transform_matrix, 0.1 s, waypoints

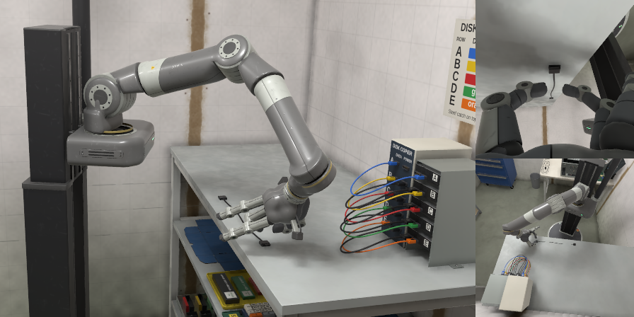R 511 -225 44, -31 58 -76, -93 -35 11, 26, tips 0 -25 158, 30 125 157, 0 24 160, -30 124 157. Base. Camera 432 -1663 613, 0 97 -26, 100 1 5
matrix: 0.197 -0.932 -0.306 0.511 -0.741 -0.345 0.576 -0.225 -0.642 0.113 -0.758 0.044; gripper: 0.026; thumb: 0.000 -0.025 0.158; index: 0.030 0.125 0.157; middle: 0.000 0.024 0.160; ring: -0.030 0.124 0.157
base: 0.000 0.000 0.000

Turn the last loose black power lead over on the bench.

matrix: 0.201 -0.931 -0.306 0.509 -0.743 -0.348 0.572 -0.225 -0.639 0.112 -0.761 0.041; middle: 0.000 0.023 0.160; ring: -0.030 0.125 0.157
